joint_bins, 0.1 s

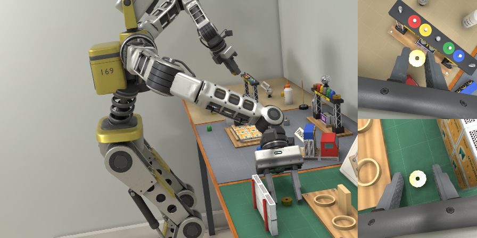R joints 77 81 -107 72 -130 65 107, 348 -720 17, -6 -68 -73, -100 8 0, 47. L joints 125 32 -126 127 -105 73 118, 427 161 155, 47 21 -86, 41 -91 0, 25. Torso joints 377. Base. Camera 73 -1685 542, 5 96 -29, 99 -9 -14

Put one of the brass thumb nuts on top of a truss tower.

128 128 128 128 128 128 128 110 128 139 129 124 128 131 118 51 128 128 128 128
